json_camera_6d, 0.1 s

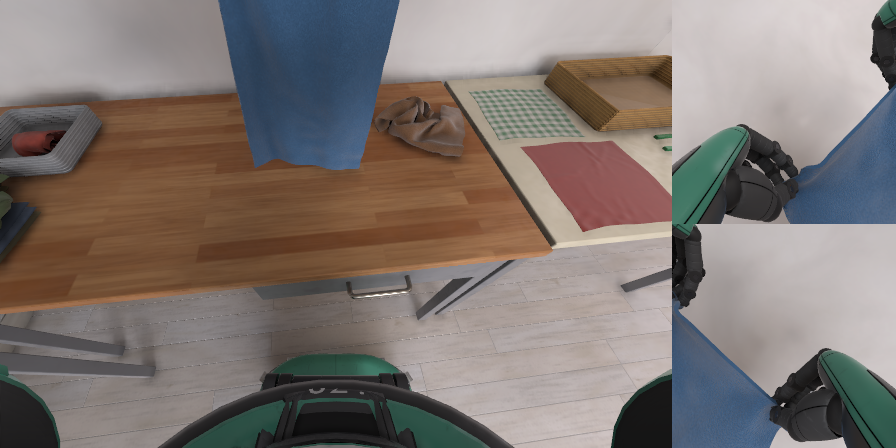R 72 -404 232, -17 5 98, -29 -96 -1, 0, tips 17 41 125, 23 52 126, 5 50 124, -13 47 122, -27 49 109. L -134 -407 225, 18 5 98, -28 96 1, 0, tips 19 -44 122, 25 -59 126, 4 -56 125, -13 -51 122, -27 -53 109. Base. Head 0 49. Camera 1267, 0 -55 -84
{"right": {"position": [0.072, -0.404, 0.232], "rotation": [-0.942, 0.282, -0.180, -0.285, -0.958, -0.006], "gripper": 0.000, "thumb": [0.017, 0.041, 0.125], "index": [0.023, 0.052, 0.126], "middle": [0.005, 0.050, 0.124], "ring": [-0.013, 0.047, 0.122], "little": [-0.027, 0.049, 0.109]}, "left": {"position": [-0.134, -0.407, 0.225], "rotation": [0.942, 0.280, -0.182, -0.284, 0.959, 0.006], "gripper": 0.000, "thumb": [0.019, -0.044, 0.122], "index": [0.025, -0.059, 0.126], "middle": [0.004, -0.056, 0.125], "ring": [-0.013, -0.051, 0.122], "little": [-0.027, -0.053, 0.109]}, "base": [0.000, 0.000, 0.000], "head": [-0.001, 0.850]}

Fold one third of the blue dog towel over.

{"right": {"position": [0.072, -0.403, 0.230], "rotation": [-0.943, 0.282, -0.180, -0.285, -0.959, -0.007], "gripper": 0.000, "thumb": [0.020, 0.076, 0.106], "index": [0.019, 0.031, 0.116], "middle": [0.005, 0.042, 0.120], "ring": [-0.013, 0.047, 0.122], "little": [-0.028, 0.049, 0.110]}, "left": {"position": [-0.134, -0.406, 0.223], "rotation": [0.942, 0.281, -0.182, -0.284, 0.959, 0.008], "gripper": 0.000, "thumb": [0.019, -0.069, 0.109], "index": [0.020, -0.039, 0.117], "middle": [0.004, -0.049, 0.121], "ring": [-0.013, -0.051, 0.122], "little": [-0.027, -0.053, 0.109]}, "base": [0.002, 0.055, 0.025], "head": [-0.003, 0.848]}
